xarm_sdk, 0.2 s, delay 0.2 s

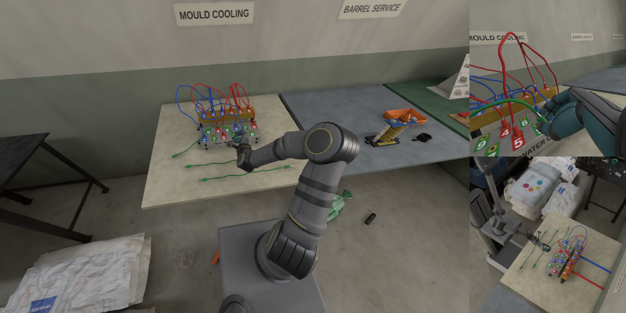R 571 61 128, 75 48 -47, 61 -77 19, 9, tips 12 29 103, 20 50 105, 5 50 104. Base. Head -9 52. Camera 13 146 675, 62 -9 -78, -15 -99 0
arm.set_servo_cartesian([571.4, 61.1, 128.0, 157.4, -59.7, 58.3])
arm.set_gripper_position(90)
arm.move_thumb(12.4, 29.0, 103.4)
arm.move_index(19.7, 50.2, 104.8)
arm.move_middle(5.3, 50.1, 103.8)
base.move(0.0, 0.0, 0.0)
head.move(-8.5, 51.5)

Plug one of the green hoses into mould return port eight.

arm.set_servo_cartesian([604.3, 84.0, 128.1, 165.9, -78.0, 45.6])
arm.set_gripper_position(0)
arm.move_thumb(14.5, 43.0, 98.4)
arm.move_index(19.1, 43.0, 101.9)
arm.move_middle(4.9, 44.4, 101.1)
base.move(0.1, 0.1, 0.0)
